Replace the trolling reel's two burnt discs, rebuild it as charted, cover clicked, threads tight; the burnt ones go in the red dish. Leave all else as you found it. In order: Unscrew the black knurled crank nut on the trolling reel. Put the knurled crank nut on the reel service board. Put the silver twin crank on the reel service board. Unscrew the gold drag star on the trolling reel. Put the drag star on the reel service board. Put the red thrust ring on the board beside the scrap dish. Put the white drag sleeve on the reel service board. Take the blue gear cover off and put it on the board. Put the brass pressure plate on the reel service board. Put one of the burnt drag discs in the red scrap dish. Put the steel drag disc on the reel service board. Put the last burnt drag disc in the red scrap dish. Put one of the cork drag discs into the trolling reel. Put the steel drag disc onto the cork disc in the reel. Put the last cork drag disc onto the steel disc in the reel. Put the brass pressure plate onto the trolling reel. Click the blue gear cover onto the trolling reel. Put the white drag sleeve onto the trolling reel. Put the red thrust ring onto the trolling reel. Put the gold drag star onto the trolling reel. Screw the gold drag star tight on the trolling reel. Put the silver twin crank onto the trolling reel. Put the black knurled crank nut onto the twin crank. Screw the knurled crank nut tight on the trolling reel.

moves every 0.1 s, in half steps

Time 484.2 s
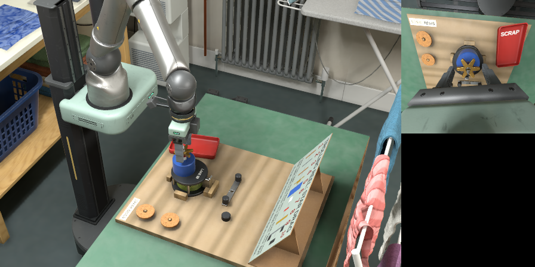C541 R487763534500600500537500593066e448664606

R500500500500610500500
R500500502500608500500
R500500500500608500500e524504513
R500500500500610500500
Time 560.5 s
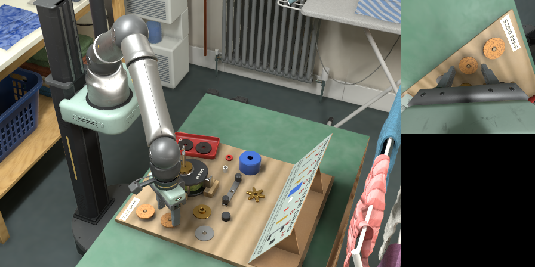C541 R476786494499600500444499583063e451688572

R500508500
hold
hold
hold
R504516502
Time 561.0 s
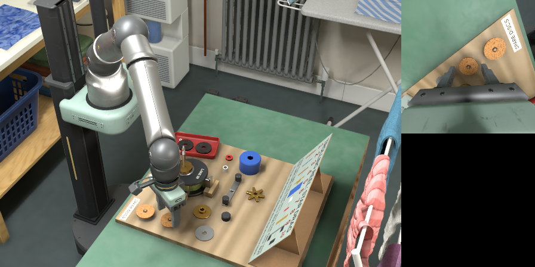C541 R476786494500600500444500583063e452688572

R505532505
R503528504
R502512502
hold
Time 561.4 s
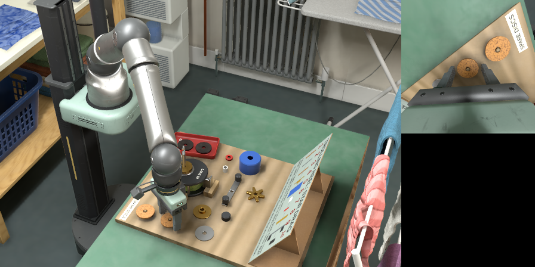C541 R477791495500600500444500583063e452690571

hold
R500500500
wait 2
R500500500500500498484
hold
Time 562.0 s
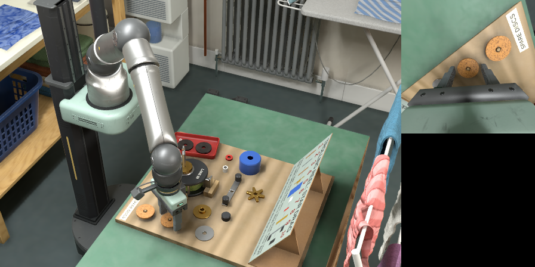C541 R477791495500600500444500583051e452690571

hold
R500500500
R500490500
R500470500
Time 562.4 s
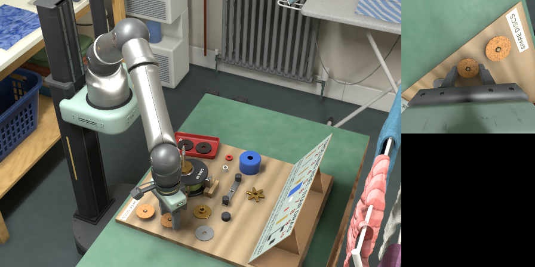C541 R477790495500600500444500583051e452690571

R501448508
R503428521
R508418533
R512422548e499452554
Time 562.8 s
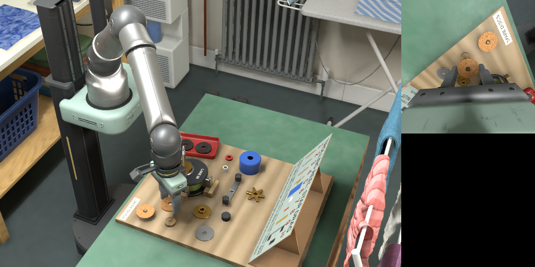C541 R478776499501600500444501583051e450682578

R514430560
R517436569
R517442573
R518448577
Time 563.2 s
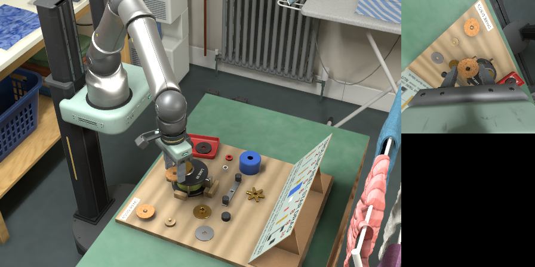C541 R481761514501600500444501583051e448671592

R520456579
R520464579
R517478569
R512496548
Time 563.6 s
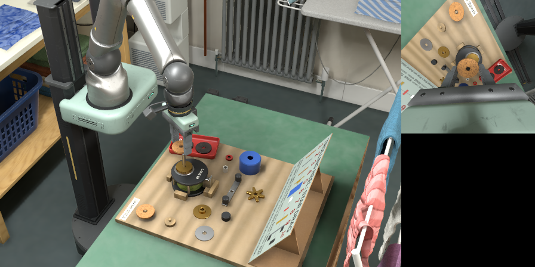C541 R486753531501600500444501583051e444663605

R507506525
R503504510
hold
hold
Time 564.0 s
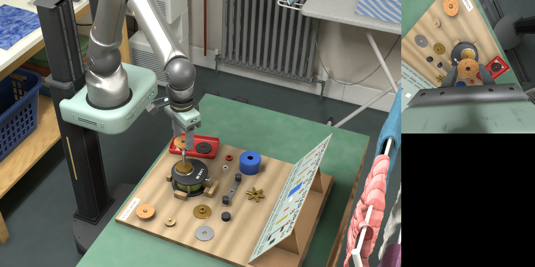C541 R487754534501600500444500583051e443662607

hold
hold
R500510498
R500522498
R500528500
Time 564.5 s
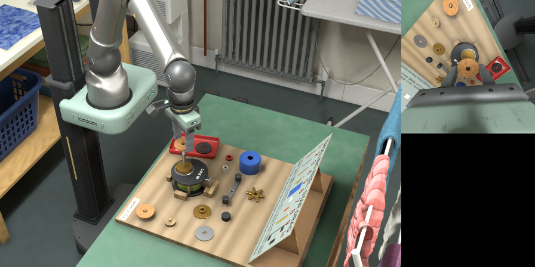C541 R487756534500600500444500583051e444663606

R498526500
R500528500
R500534500
R500546500
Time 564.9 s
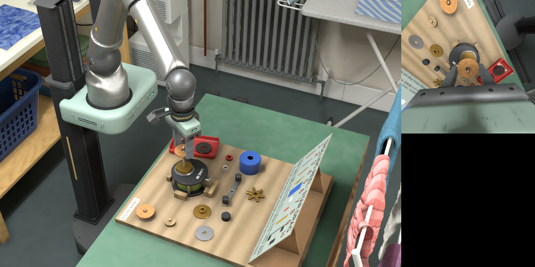C541 R486763534500600500444500583051e446664604

R500556500
R500556498
R500550500
R500532500
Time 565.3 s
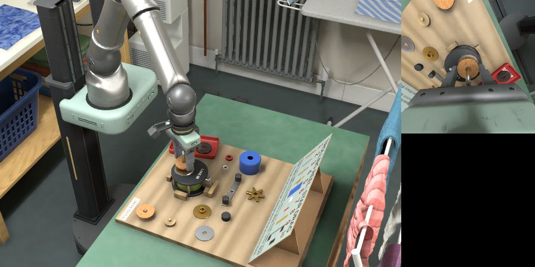C541 R486775534500600500444500583051e449667600

R500514500500500502512
R500504500
hold
hold
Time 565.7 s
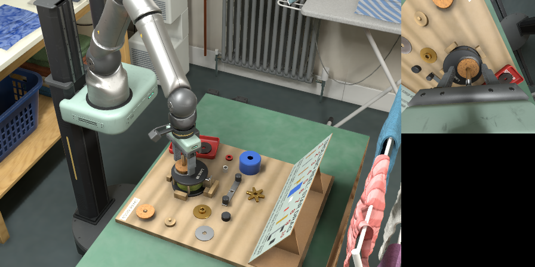C541 R486777534500600500444500583063e450668599

hold
hold
R500478500
R500454500
R502428496
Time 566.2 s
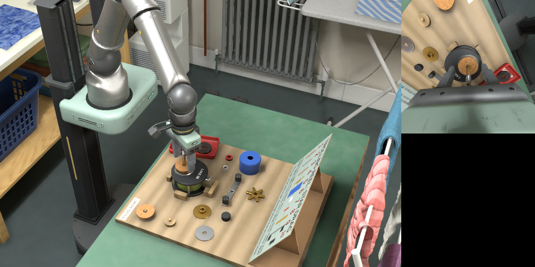C541 R486772534500600500444500583063e448666601

R504414486
R508416471
R512430451
R521468430
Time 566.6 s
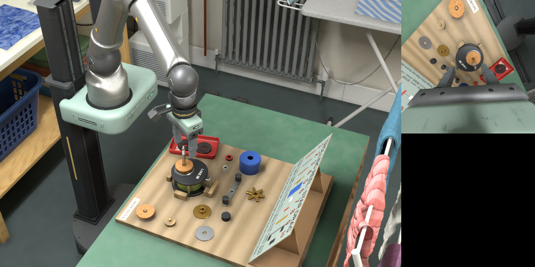C541 R488754528500600500444500583063e446665602

R525506417
R525536413
R523550418
R522562424
